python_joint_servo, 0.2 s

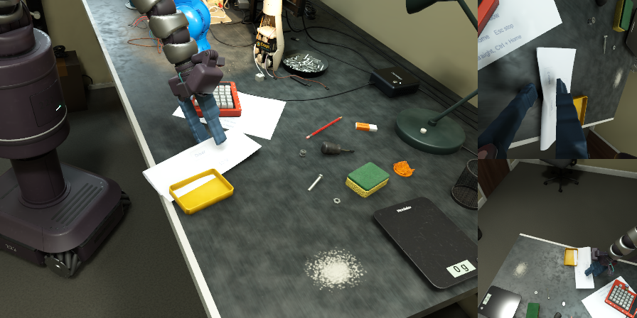R joints 14 15 -12 20 13 8 103, 759 -68 46, 52 -14 -84, 81 -24 53, 50. Torso joints 16. Camera 1069 -870 713, -23 73 -65, 93 36 8
arm.servo_j([0.249, 0.260, -0.207, 0.349, 0.220, 0.131, 1.801])
arm.gripper.move(0.050)
torso.move(0.016)

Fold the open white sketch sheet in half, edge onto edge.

arm.servo_j([0.266, 0.252, -0.227, 0.358, 0.229, 0.124, 1.849])
